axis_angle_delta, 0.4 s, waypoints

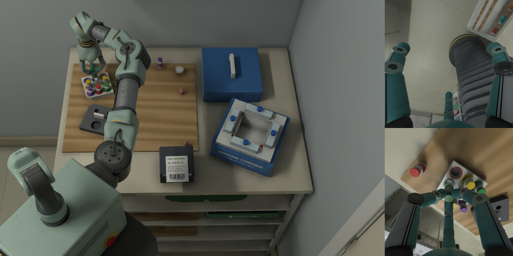R 504 -576 919, 0 0 -100, -83 55 0, 13, tips 0 -14 146, 12 7 146, -13 7 146. L 449 56 1086, 0 0 -100, 0 -100 0, 142, tips 0 82 147, 71 -41 147, -71 -41 147. Base. Camera -466 174 2362, 29 -45 -84, -80 -59 4

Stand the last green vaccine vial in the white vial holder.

right position: 0.1 -0.1 -0.8; gripper: 0.0; thumb: 0.0 1.2 -0.6; index: -1.7 -0.8 -1.0; middle: 1.7 -0.8 -0.9
left position: 0.0 0.0 0.0
base: 0.0 0.0 0.0
